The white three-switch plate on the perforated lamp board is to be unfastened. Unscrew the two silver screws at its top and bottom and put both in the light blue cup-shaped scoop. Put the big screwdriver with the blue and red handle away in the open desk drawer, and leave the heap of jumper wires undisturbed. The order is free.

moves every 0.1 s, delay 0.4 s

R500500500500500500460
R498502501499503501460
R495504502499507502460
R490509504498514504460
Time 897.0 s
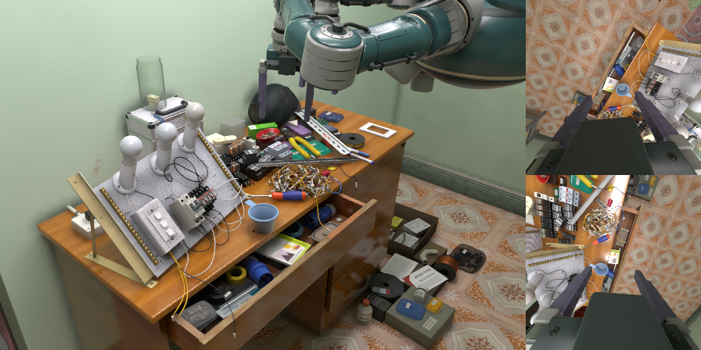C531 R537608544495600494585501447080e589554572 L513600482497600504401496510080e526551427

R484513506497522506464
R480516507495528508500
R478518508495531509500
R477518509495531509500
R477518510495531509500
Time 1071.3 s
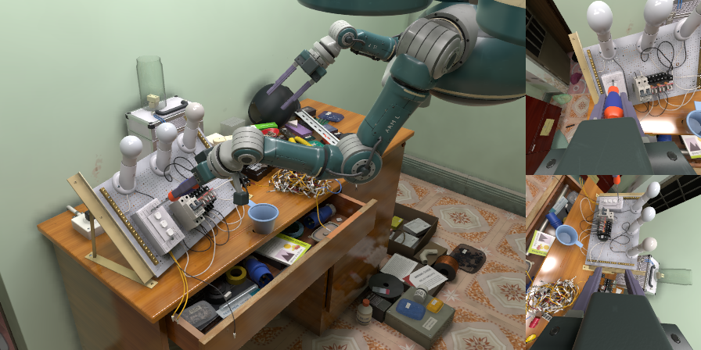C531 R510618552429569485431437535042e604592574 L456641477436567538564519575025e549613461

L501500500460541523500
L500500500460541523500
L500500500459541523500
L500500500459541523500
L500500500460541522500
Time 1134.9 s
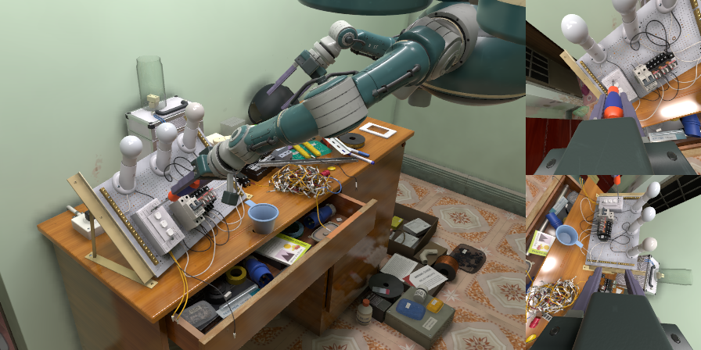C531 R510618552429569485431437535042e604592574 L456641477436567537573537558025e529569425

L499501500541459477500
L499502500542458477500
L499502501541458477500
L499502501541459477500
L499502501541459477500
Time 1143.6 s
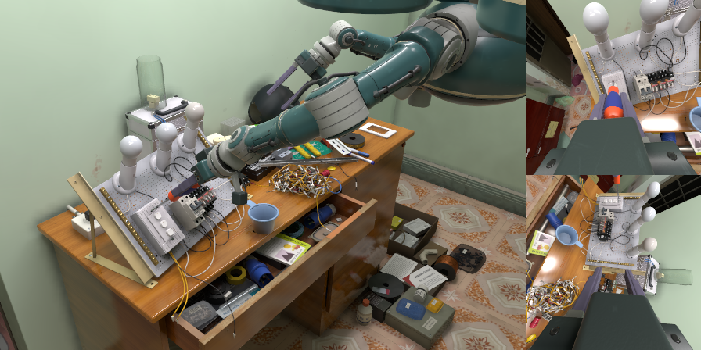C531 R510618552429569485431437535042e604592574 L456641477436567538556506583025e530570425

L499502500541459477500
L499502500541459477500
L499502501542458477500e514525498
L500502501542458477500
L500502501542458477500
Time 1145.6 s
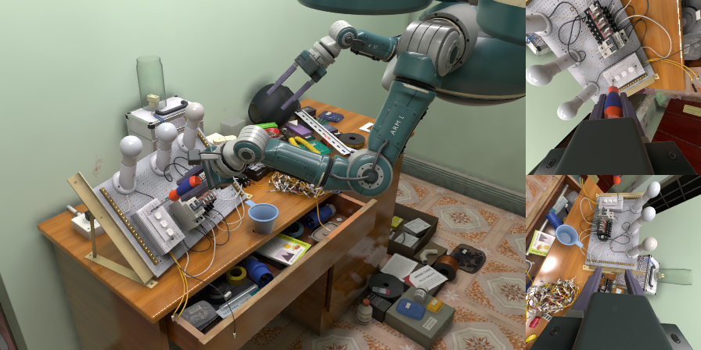C531 R510618552429569486431437535042e604592574 L457641477434566536536569438025e550611446

L498501500541459477500e496499512
L498501500541459477500e497499502
L498500500541459477500e497499502
L498501500541459477500
L498501500538462479500
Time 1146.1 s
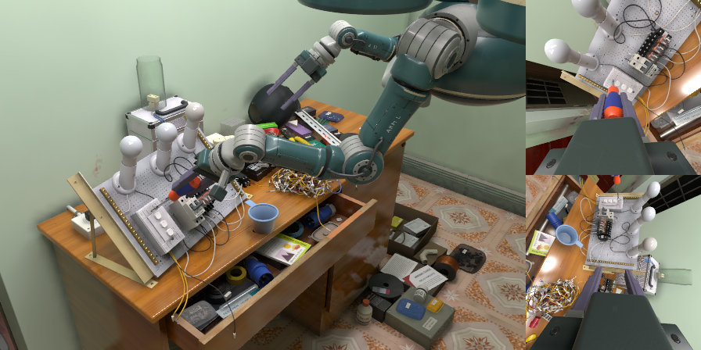C531 R510618552429569486431437535042e604592574 L457641477436567537576555534025e549613462

L499501500525475486500
L499501501510490495500
hold
hold
hold
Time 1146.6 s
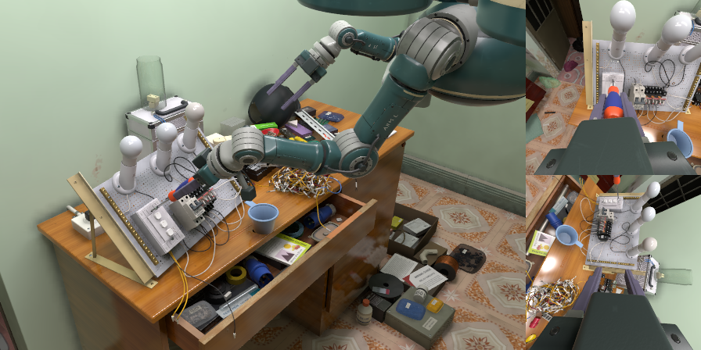C531 R510618552429569486431437535042e604592574 L457641477436567539536482591025e547612468

L501498499
L504496498497503502500
L504496498484516509500
L501498499469531517500
L499499499461539522500
L500499500460541523500
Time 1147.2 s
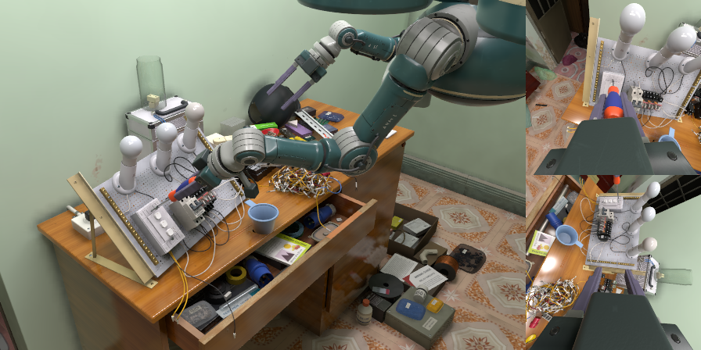C531 R510618552429569486431437535042e604592574 L457641477436566539532478592025e547612470

L501499501459541523500
L501500501459541523500
L500500500460541523500
L500500500460541523500
L500500500460541523500
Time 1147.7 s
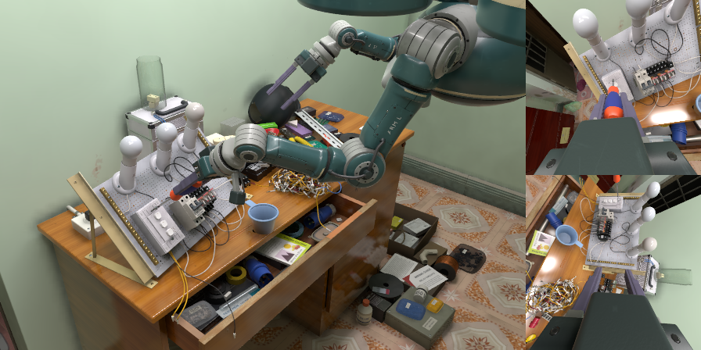C531 R510618552429569485431437535042e604592574 L458640477436567537571534561025e550613458

L501500500460541523500
L501500500460541523500
L501500500460540522500
L500500499460540523500
L500500499459541523500
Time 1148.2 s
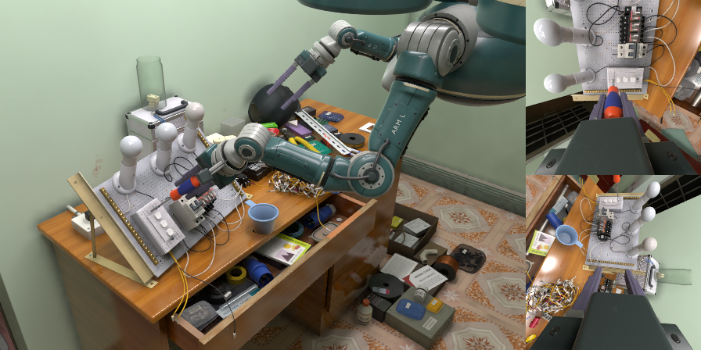C531 R510618552429569485431437535042e604592574 L458640477435567536556574464025e550609441

L500500499459541523500e486468477
L500500500459541523500
L500500499460541522500
L500500499460540522500
L499499499460540523500
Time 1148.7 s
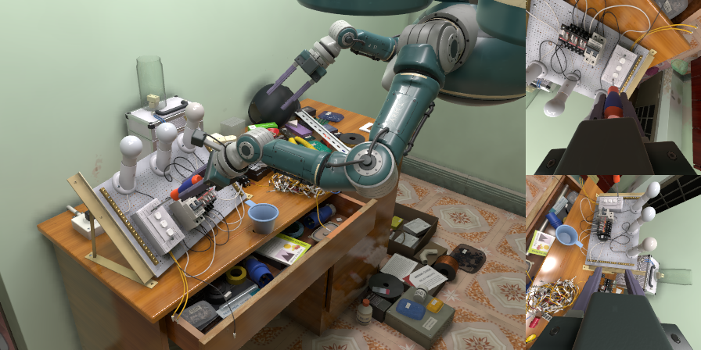C531 R510618552429569485431437535042e604592574 L458640477433565536480531407025e547598428

L499500500459541523500
L499500499459541522500
L499499499460540522500e490481501
L500499499459541522500e494488501
L500499501459541523500
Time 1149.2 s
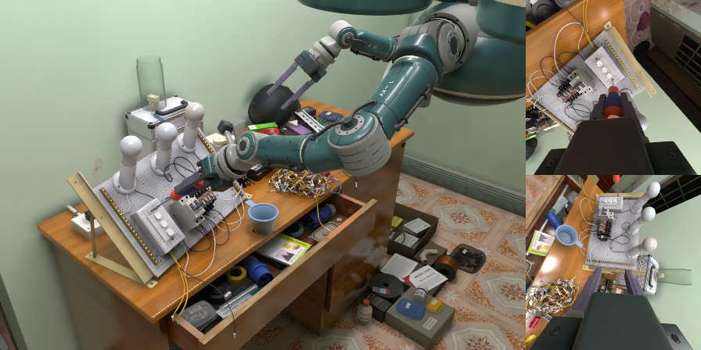C531 R510618552429569485431437535042e604592574 L458640476433564538427452452025e538582421

L499499501460541523500
L499499500460541523500
L500499500459540523500
L500499500459540523500
L500499501459541523500
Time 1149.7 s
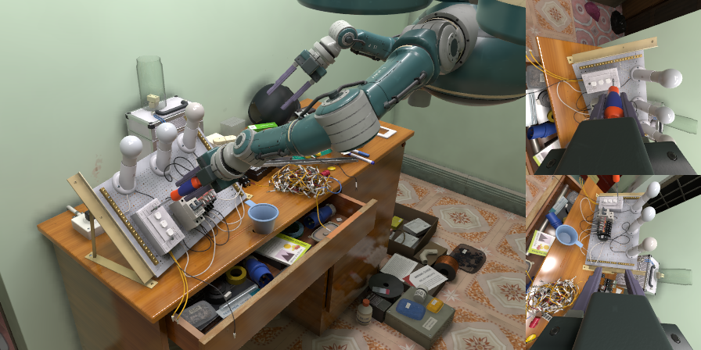C531 R510618552429569486431437535042e604592574 L458640476435565539456426550025e533573422

L500499501459541523500
L500500501459540522500
L500500500462538521500
L499500501475525514500
L498501501490510506500
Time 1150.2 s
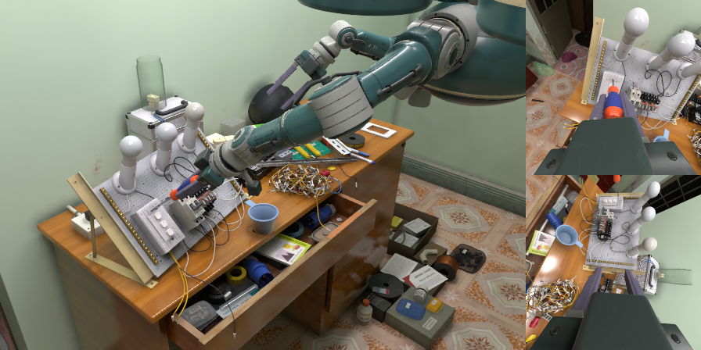C531 R510618552429569486431437535042e604592574 L458640476436566539536481591025e531568423

hold
hold
hold
L499501501
L498502502
